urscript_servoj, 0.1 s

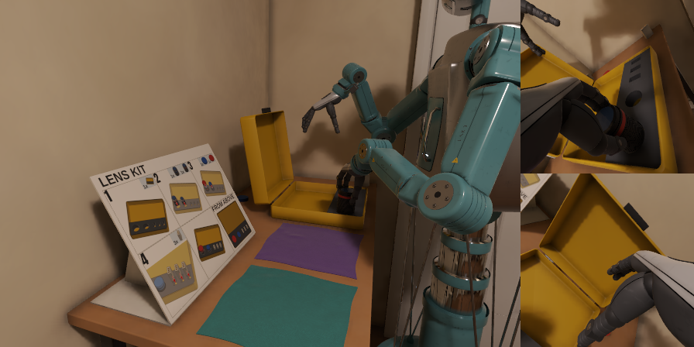R joints 40 24 -22 129 26 -115 34, 455 -193 280, 0 0 -100, 100 5 0, 96, tips 15 -12 123, 21 106 124, 4 106 125. L joints 20 28 -55 122 25 -54 3, 337 -12 97, 14 -19 -97, -47 85 -24, 49, tips 15 -15 124, 22 -79 125, 4 -79 125. Torso joints 359. Base. Camera 302 996 407, 30 -92 -24, -95 -31 0
servoj([0.6978, 0.4234, -0.3764, 2.2590, 0.4490, -2.0051, 0.5855]) # right
rq_move(0) # right
set_thumb([0.015, -0.012, 0.123]) # right
set_index([0.021, 0.106, 0.124]) # right
set_middle([0.004, 0.106, 0.125]) # right
servoj([0.3446, 0.4923, -0.9657, 2.1343, 0.4291, -0.9502, 0.0588]) # left
rq_move(125) # left
set_thumb([0.015, -0.015, 0.124]) # left
set_index([0.022, -0.079, 0.125]) # left
set_middle([0.004, -0.079, 0.125]) # left
set_torso([0.359])
set_base([0.000, 0.000, 0.0000])

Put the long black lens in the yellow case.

servoj([0.3753, 0.4647, -0.9746, 2.1149, 0.4442, -1.0134, 0.0669]) # left
rq_move(164) # left
set_thumb([0.017, -0.046, 0.117]) # left
set_index([0.021, -0.059, 0.121]) # left
set_middle([0.004, -0.068, 0.123]) # left
